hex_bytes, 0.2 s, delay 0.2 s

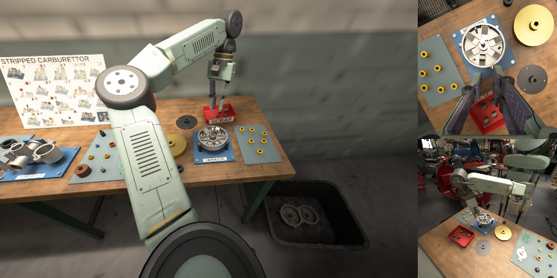R 31 327 495, -10 96 -26, -94 0 34, 18. Base. Head -5 46. Camera 483, 0 72 69, 100 0 0

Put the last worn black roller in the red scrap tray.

80E7F39817F8808823D8B800800800800800
